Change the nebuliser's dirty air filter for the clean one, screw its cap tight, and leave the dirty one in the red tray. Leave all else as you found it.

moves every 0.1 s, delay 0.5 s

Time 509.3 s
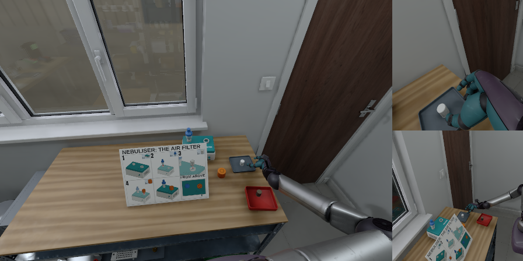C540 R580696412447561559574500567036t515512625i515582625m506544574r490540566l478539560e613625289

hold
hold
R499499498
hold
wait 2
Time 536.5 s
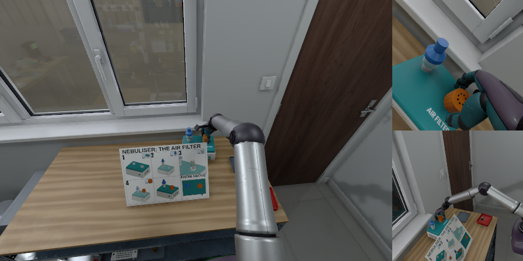C540 R514681448502600498464502593056t515511624i524583625m507582625r490540566l478539559e538590345

hold
hold
Rt500505500i500495500m500495500
hold
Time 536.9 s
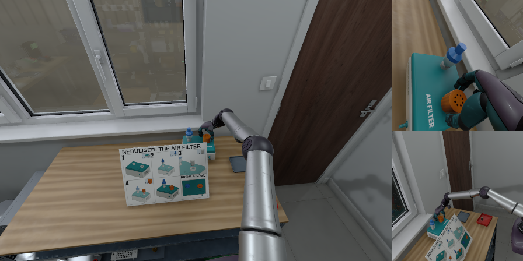C540 R514680449501600500424501565056t515511624i524583625m507582625r490540566l478539559e548606348

Rt500505500i500495500m500495500
Rt500504500i500495500m500495500
Rt500504500i500495500m500495500
R500499499500504500500t500504500i500495500m500495500
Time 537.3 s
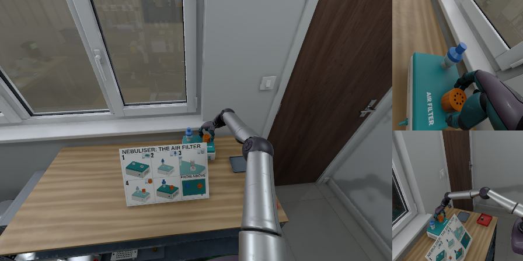C540 R515680449500600500422500563056t515511624i524583625m507582625r490540566l478539559e548606349

R500499499499520500500i499498500m500498500
R500499498499538500500t501515498i499493499m499494498r500501498l501501498
R500500497500551500500t503526494i498489497m499489496r500500497
R500500497500556499500t503529493i499487497m499487496l501501497
